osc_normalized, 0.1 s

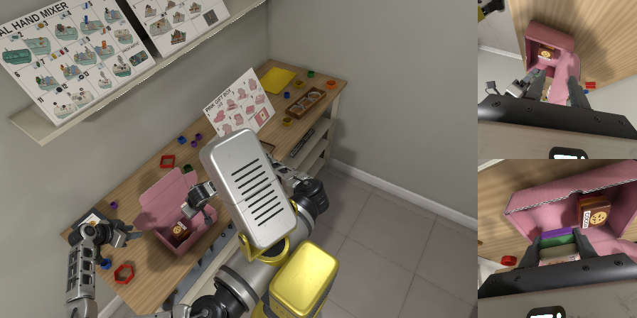R 465 -33 108, 41 0 -91, 0 100 0, 56. L 516 189 207, 6 -59 -81, 99 12 -1, 41. Base. Camera -178 262 1133, 50 -45 -74, -75 -66 -10

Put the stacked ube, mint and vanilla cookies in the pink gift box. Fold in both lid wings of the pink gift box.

[0.000, 0.000, 0.000, 0.000, 0.000, 0.000, 0.13, 0.116, 0.016, -0.011, -0.003, -0.003, -0.045, 0.28, 0.000, 0.000, 0.000]
